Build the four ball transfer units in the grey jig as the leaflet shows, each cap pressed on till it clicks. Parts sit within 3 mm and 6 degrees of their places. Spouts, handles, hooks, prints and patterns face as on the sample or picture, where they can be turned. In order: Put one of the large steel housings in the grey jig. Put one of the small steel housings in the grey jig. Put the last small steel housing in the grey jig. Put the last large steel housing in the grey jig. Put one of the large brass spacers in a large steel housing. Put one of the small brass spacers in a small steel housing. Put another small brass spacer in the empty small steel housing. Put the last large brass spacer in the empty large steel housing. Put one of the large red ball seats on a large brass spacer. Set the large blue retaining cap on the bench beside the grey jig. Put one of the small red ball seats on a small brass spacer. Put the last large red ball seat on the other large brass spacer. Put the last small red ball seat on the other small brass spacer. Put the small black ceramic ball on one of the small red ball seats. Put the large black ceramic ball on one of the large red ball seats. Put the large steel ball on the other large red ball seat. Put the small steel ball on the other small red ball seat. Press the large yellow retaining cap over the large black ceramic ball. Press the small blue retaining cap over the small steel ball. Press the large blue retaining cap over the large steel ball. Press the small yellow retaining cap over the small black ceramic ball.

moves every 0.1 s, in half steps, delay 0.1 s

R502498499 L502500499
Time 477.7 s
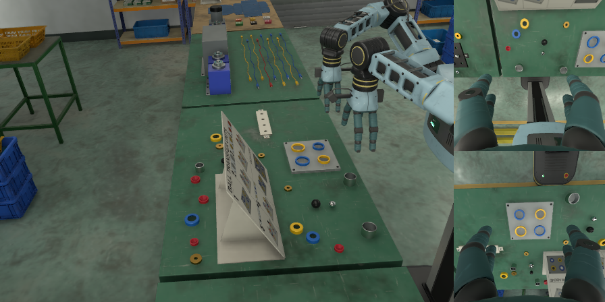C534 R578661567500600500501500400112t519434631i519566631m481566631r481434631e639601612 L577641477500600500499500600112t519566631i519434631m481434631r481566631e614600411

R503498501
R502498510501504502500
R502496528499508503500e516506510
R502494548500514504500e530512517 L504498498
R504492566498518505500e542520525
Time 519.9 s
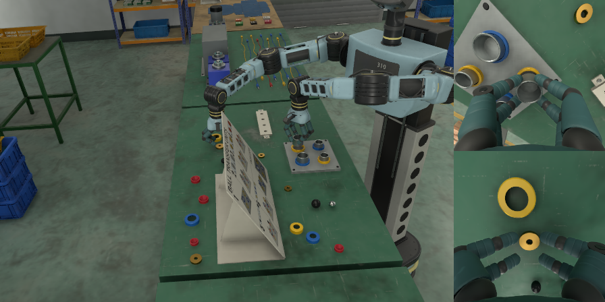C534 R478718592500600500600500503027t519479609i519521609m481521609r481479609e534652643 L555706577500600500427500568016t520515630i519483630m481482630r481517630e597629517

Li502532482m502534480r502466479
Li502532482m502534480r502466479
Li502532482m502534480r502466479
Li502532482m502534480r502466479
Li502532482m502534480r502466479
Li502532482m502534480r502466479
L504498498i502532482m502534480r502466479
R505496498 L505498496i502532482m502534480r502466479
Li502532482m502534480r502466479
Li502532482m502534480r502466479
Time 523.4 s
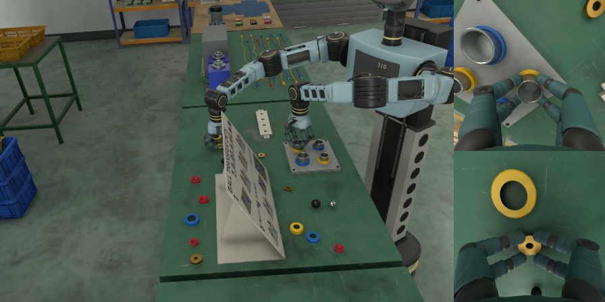C534 R478722591500600500600500503009t519488609i519512612m481513609r481488612e535654642 L555712577500600500427500568022t519519632i519481631m481481631r481519631e597631518

Rt500502499i500494495m500497499r500506495 Lt500531498m500460498r500536498
Lt500522495i500476496r500525495
Rr500506496 Li500487497m500485497
L502500499m500494498
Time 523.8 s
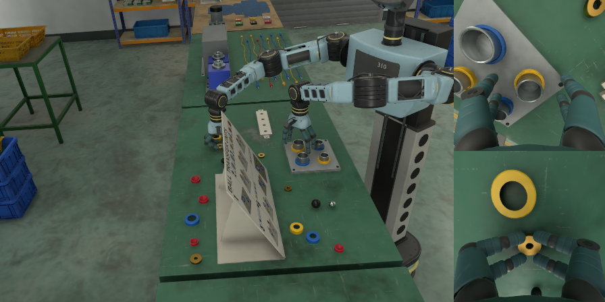C534 R478722591500600500600500503009t519488609i519513612m481513609r481488611e535654641 L556712577500600500427500568103t518560633i519441633m481440633r481559633e597631518

Rt500503498i500492495m500496497r500507495 L502498499
Rt500505497i500488492m500492495r500511492 L502490499499502503500
Rt500508495i500485489m500489492r500515489 L501478497r500501500
R503494501 L499466487500506500500
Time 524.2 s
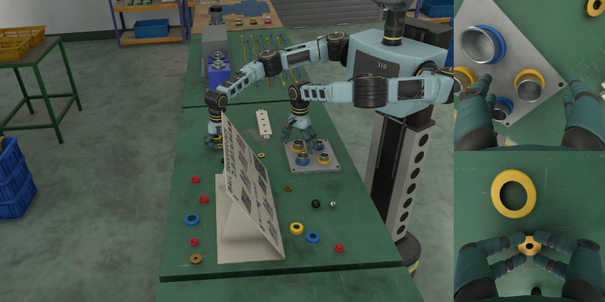C534 R478722591500600500600500503009t519488609i519513611m481513609r481488611e535654641 L556712577500600500427500568112t518566631i519434631m481434631r481565631e597631518

R504482500 L497458473500508500500t500496500i500505500m500505500r500495500
R508460499 L494460457500510500500t500488500i500512500m500512500r500488500
R518438496e495468518 L493468446500510500500t500488500i500512500m500512500r500488500
R539428493e498466534 L490478439500510500500t500489500i500511500m500511500r500489500
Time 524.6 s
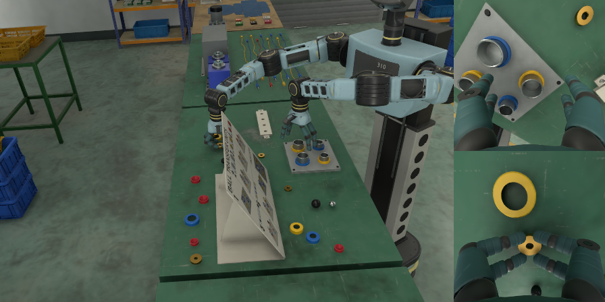C534 R478720591500600500600500503008t519488609i519513612m481513609r481488611e534653642 L555706574500600500430500571106t518561631i519438632m481439631r481561631e598628514

R559430491 L488484435500510500500t500489500i500511500m500511500r500489500
R577444487 L487488433500510500500t500488495i500511498m500511496r500489497
R588456486 L487492433500512500500t500489490i500511494m500511492r500489492
R596468483 L487494433500512500500t500483483i500512487m500515485r500486486
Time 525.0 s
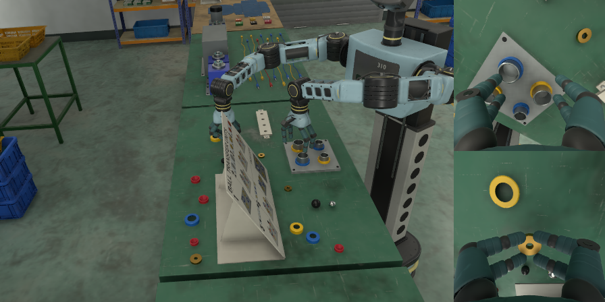C534 R486709590499600500600501503008t519488609i519513612m481513609r481488611e534648649 L552703563500600500434500575077t519545630i519452631m481453631r481547631e601627508

R600476483t500507494m500488491r500514490 L490496434498512501500t500486485i500516483m500516484r500484484
R602486483 L489496432498510501500t500489488i500513485m500513486r500487486
R602492483 L487498433498510501500t500497496i500510489m500508491r500491490
R604496482 L487500433500510500500t500498497i500503495m500503496r500497496
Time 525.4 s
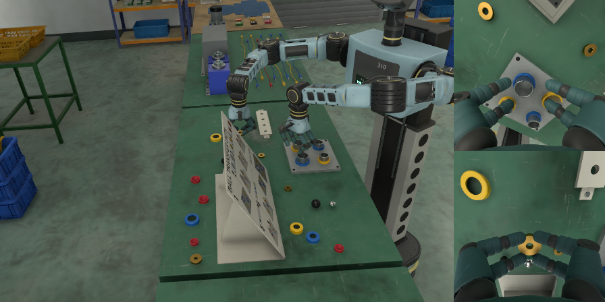C534 R501705587499600500600501503008t519488609i519513612m481513609r481488611e535647656 L550702552500600500439500580042t519527612i519469616m481471615r481530615e605627502

R604496482 L487502433500510500500i500502497m500502497r500498497
R604498482e501500502 L487504433500510500500t500499500i500501500m500501500r500499500
R604498482e499498498 L487506433498510501500t500496498i500506497m500506497r500494497
R602500483 L488510435498510501500t500498499i500502499m500502499r500498499
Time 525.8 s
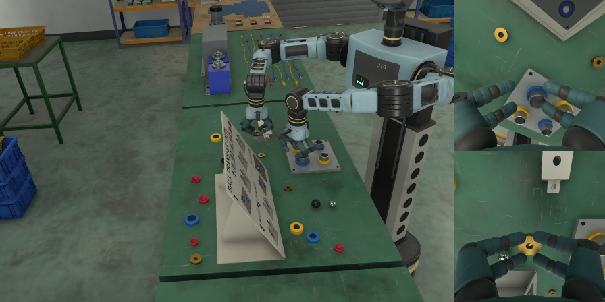C534 R518704584499600500600501503008t519488609i519513612m481513609r481488611e536647658 L547702541500600500444500583035t519525610i519474611m481475610r481526610e608629497

R602500483 L488514435500510500500t500496498i500506498m500505498r500495498
R601502481 L489520437500510500500t500502500i500498500m500497500r500502500
R601504481 L490526439500510500500t500502501m500497501
R602506483 L491534447498512501500
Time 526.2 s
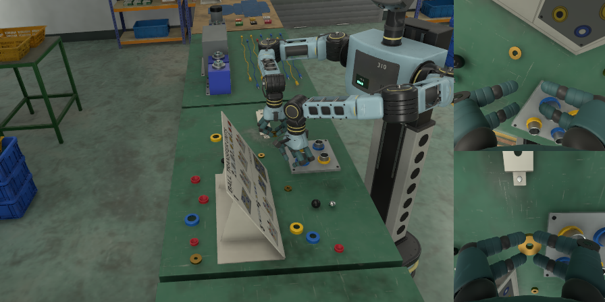C534 R534704581499600500600501503008t519488609i519513612m481513609r481488611e536647657 L545704531500600500449500586028t519522608i519478609m481478609r481522609e610631494

R600508483 L492542453498512501500e502522495
R587512485 L493548466499510503500e499522498
R569516488 L496552477501510502500e498522501
R545518493t500508493i500486490m500488490r500513491 L499544487501508502500e494520505
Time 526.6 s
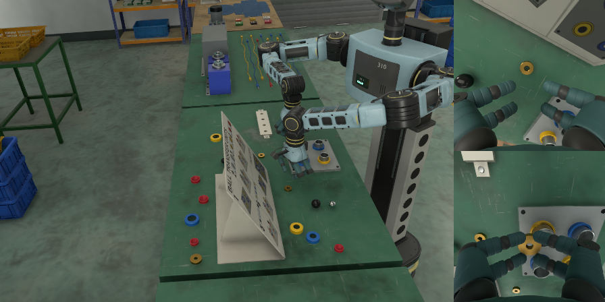C534 R550706578499600500600501503008t519488609i519513612m481513609r481488611e535649653 L543711522500600500455500589033t519525610i519475609m481475610r481524609e611634493

R525518497e500508489 L502530495500506500500e495518504
R509514500 L502516499
L503508501
hold
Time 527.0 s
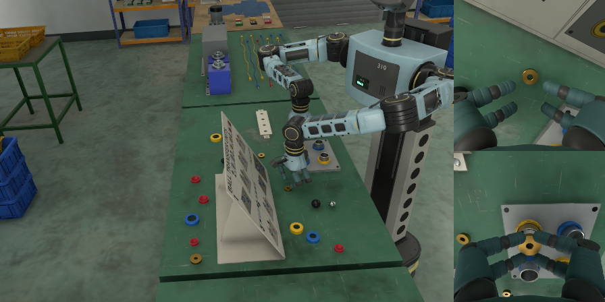C534 R556709577500600500600500503008t519488609i519513612m481513609r481488611e535651650 L543717521500600500458500591033t519525610i519475609m481475610r481525609e610637493

R502500499
R502500499
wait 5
R501500502
hold
hold
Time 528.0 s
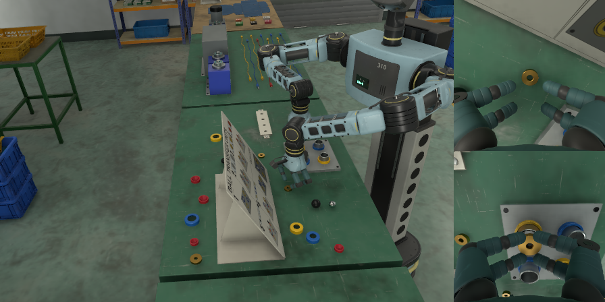C534 R555710577500600500600500503008t519488609i519513612m481513609r481488611e535651650 L543718521500600500458500591033t519525610i519475609m481475610r481525609e610637493

hold
R500502500 L501506502
R500506500i500486491m500487489r500513492 L501512502
R500510500498500501500 L500520500
R501512502t500506495i500489494m500490492r500510495 L500522500t500496500i500505500m500504500r500495500
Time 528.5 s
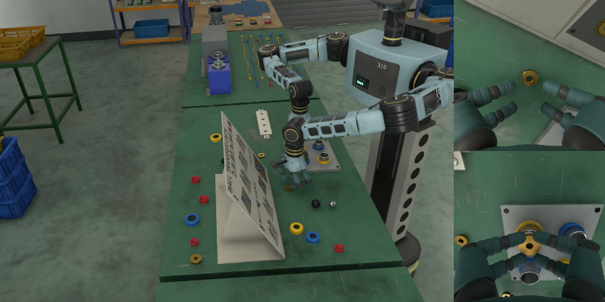C534 R555710577500600500600500503008t519488609i519513612m481513609r481488611e535651650 L542719521500600500458500591033t519525610i519475609m481475610r481525609e610638493

R503510501t500502498i500496498m500496497r500503498 L502518499
R503506501t500499500i500501500m500501500r500499500 L503512501t500494500i500505500m500504500r500495500
R503504501t500497500i500504500m500504500r500496500 Lt500494500i500505500m500506500r500495500
Rt500494500i500506500m500506500r500494500 Lt500494500i500505500r500495500
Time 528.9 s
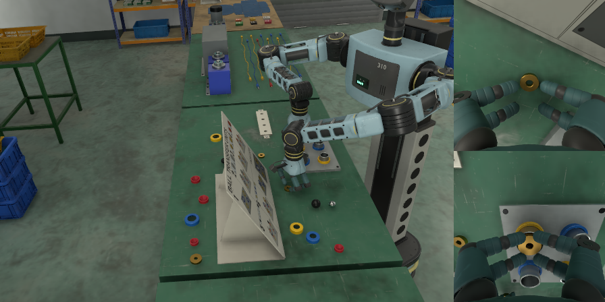C534 R555712577500600499600500503009t519487609i519513611m481513609r481487611e535652651 L542722521500600500458500591024t519520610i519480609m481479610r481520609e609640494

Rt500492500i500511498m500508500r500490498 Lt500494500i500505500m500506500r500495500
Ri500510498m500505500r500492498 Lt500494499i500505500m500506499r500495500
Ri500506498r500495498 L502500499t500500499i500499500m500506499r500495500
Ri500500499r500499499 Lm500505499r500495500
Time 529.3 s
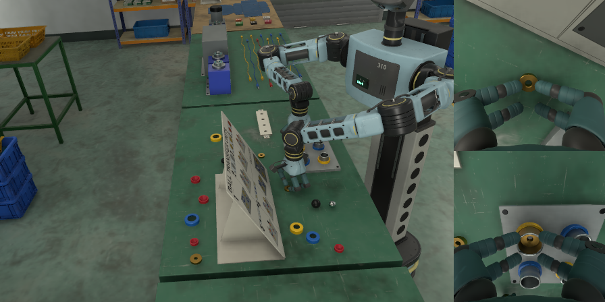C534 R555712577500600499600500503025t519480609i519521610m481520609r481480610e535652651 L542722521499600500458500591015t519514610i519483610m481485609r481515609e609640494

Li500500499m500505500r500495500
Rr500501500 Lm500505500r500495500
Lm500505500r500495500
Ri500499500 Lm500505500r500495500
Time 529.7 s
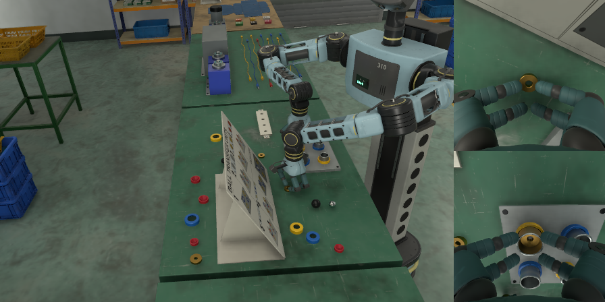C534 R555712577500600499600500503027t519479609i519522609m481521609r481478609e535652651 L542722521500600500458500591016t519515609i519483609m481491609r481509609e609640494

Lt500498500i500503499m500502499r500498499
Lt500495497i500507496m500505495r500495495
Lt500493495i500511493m500509492r500491491
Lt500492495i500512493m500509492r500491492
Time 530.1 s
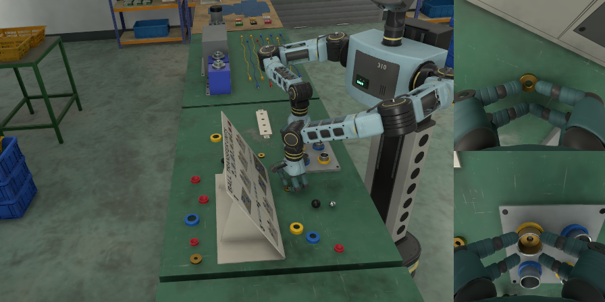C534 R555712577500600499600500503026t519479609i519521609m481521609r481479609e535652651 L542722521500600500458500591015t519515609i519483609m481494608r481506608e609640494

hold
Lm500508494
hold
Li500512492
R503494501500504500500
R503484501500510500500
R488476497500518500500
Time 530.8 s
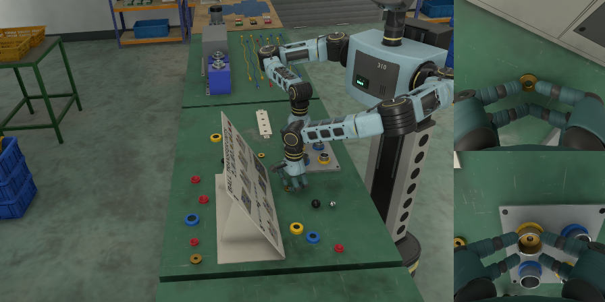C534 R555711577500600499600500501026t519479609i519521609m481521609r481479609e535652651 L542722521500600500458500591015t519515609i519483609m481495607r481505607e609640494

R465474490500528500500
R438480484501534502500t500496501i500504501m500504501r500496501 L503494501
R420486479501538502500 L503484501
R411492479501538502500m500504500 L505466502
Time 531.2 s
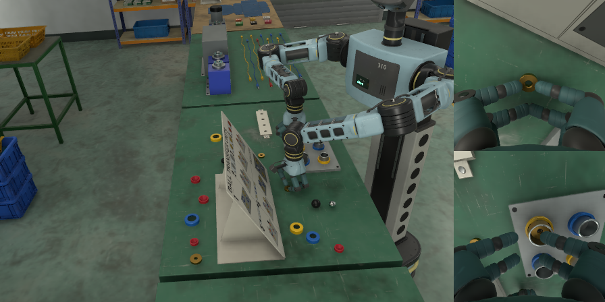C534 R549708576500600500599500486029t519477609i519522609m481522609r481478610e535651651 L542722521500600500458500591015t519514609i519483609m481495607r481505607e609640494

R406494477500540500500i500502500m500502500r500498500 L510446508500502500500
R406500477500540500500 L525434522
R406504477500540500500e497494473 L544430539
R407514478501538502500 L563440557
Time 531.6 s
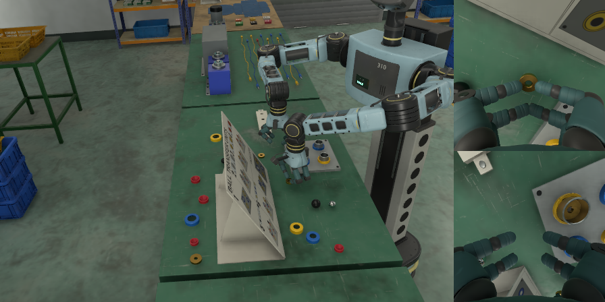C534 R531708571501600500592499462034t519475610i519525610m481525610r481475610e534650647 L545712524499600500459500591015t519514609i519483609m481495607r481505607e612634492

R410524479499538503500 L575454569
R424536482499538503500 L583470577
R446544487499540503500 L586484579
R471544493501536502500 L589492580
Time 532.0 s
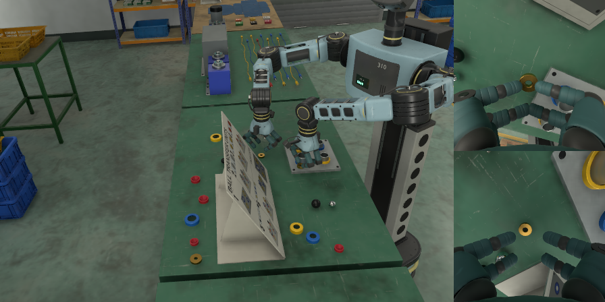C534 R518712568501600500583499444034t519475610i519525610m481525610r481475610e534651643 L556706534499600500459500591015t519514609i519483609m481495607r481505607e615629490

R488534497499528503500 L590498582e497482508
R497522499499518503500 L589502580
R502512499 L586504578
L575508569
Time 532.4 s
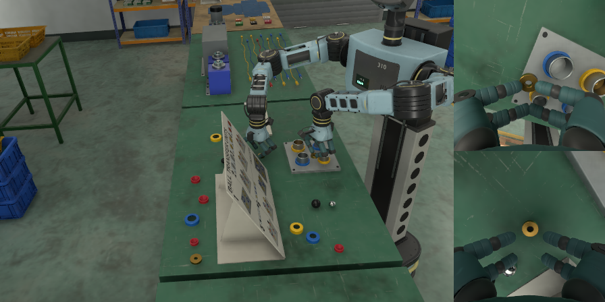C534 R515717568500600500574500432034t519475610i519525610m481525610r481475610e535653641 L570706547499600499459500591015t519514609i519483609m481495607r481505607e615626490

L561512558
L544516539
L526516523
L513514509
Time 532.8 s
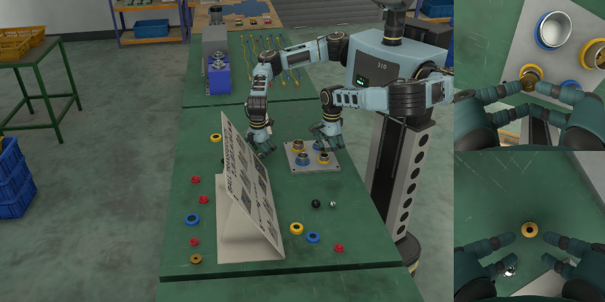C534 R516718568500600500573500432034t519475610i519525610m481525610r481475610e535654641 L580708556499600500459500591015t519514609i519483609m481495607r481505607e613625492

L505510502
hold
L502502499
hold
